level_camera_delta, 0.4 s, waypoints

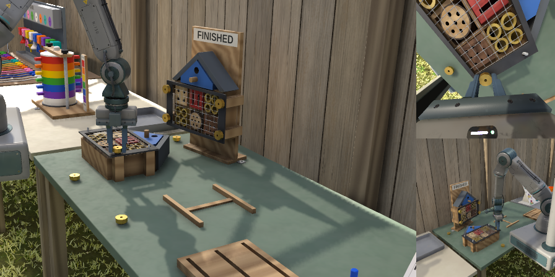R -247 497 1462, 0 100 0, 100 0 5, 27. Base. Camera 597, 1 30 95, 100 -3 0

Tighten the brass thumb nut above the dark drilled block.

R501500501501609499490 B500500500
